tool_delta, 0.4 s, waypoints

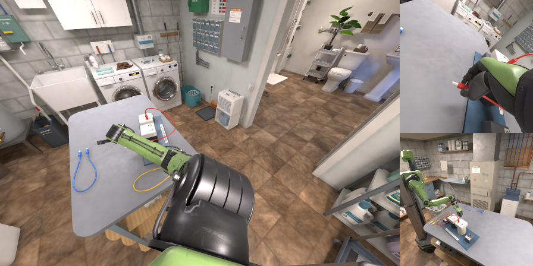R -404 595 511, -2 100 2, -28 -2 96, 10, tips 15 34 124, 23 59 126, 7 59 125, -10 42 56. Base. Head -77 44. Camera 661, 0 69 72, 100 0 0

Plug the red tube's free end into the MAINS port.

R496464483483482453490t504523491i498486495m499490496r500501499 B500500500
